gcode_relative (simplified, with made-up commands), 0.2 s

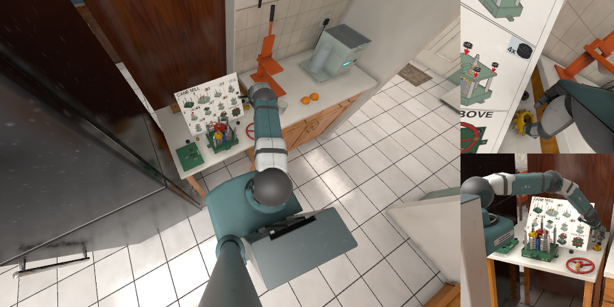R 750 -271 55, 3 6 -100, 88 -47 0, 21, tips 15 21 125, 15 73 126, 6 43 74. Base. Camera -2 151 929, 41 -15 -90, -35 -94 0

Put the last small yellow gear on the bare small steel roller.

G91 G1 X0.0 Y0.0 Z0.0 A0.0 B0.0 C0.0 S21.6
